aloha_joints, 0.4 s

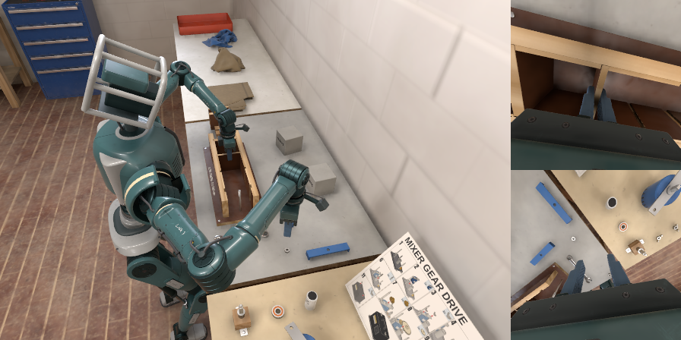R joints 141 76 -125 109 -75 101 65, 378 -395 293, 0 -1 -100, -57 -83 0, 42. L joints 101 47 -117 117 -92 70 58, 392 188 100, 0 0 -100, -19 -98 0, 8. Torso joints 420. Base. Camera 51 -904 1065, 29 68 -68, 92 -39 1
[1.769, 0.818, -2.039, 2.050, -1.599, 1.224, 1.017, 0.07, 2.466, 1.330, -2.179, 1.899, -1.308, 1.763, 1.132, 0.38, 0.420, 0.000, 0.000, 0.000]

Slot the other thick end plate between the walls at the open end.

[1.770, 0.819, -2.039, 2.053, -1.599, 1.225, 1.019, 0.21, 2.466, 1.330, -2.179, 1.899, -1.308, 1.763, 1.132, 0.38, 0.420, 0.000, 0.000, 0.000]
